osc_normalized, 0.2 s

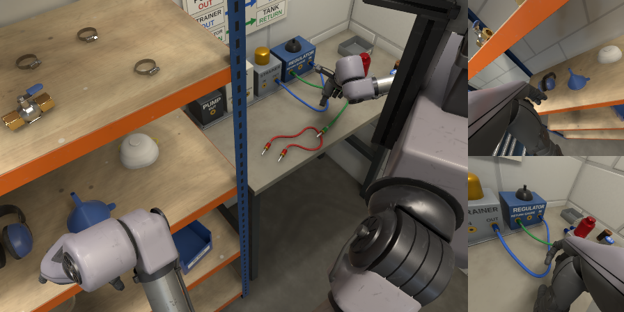R 324 -493 82, 26 19 -95, 8 -98 -18, 23, tips 16 21 108, 23 73 109, 5 44 74, -11 40 66, -27 37 59. L 486 387 347, 0 0 -100, -100 0 0, 96, tips 15 12 123, 26 -105 124, 5 -106 125, -16 -106 122, -40 -102 103. Base. Camera 117 501 996, 31 -55 -78, -89 -46 -4

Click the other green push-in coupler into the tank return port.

[-0.167, 0.152, -0.083, -0.031, -0.047, 0.316, 0.53, 0.000, 0.000, 0.000, 0.000, 0.000, 0.000, 0.000, 0.000, 0.000, 0.000, 0.000, 0.000, 0.000, 0.000, 0.000, 0.000, 0.000, 0.000, 0.000, 0.000, 0.000, -1.00, 0.000, 0.000, 0.000, 0.000, 0.000, 0.000, 0.000, 0.000, 0.000, 0.000, 0.000, 0.000, 0.000, 0.000, 0.000, 0.000, 0.000, 0.000]
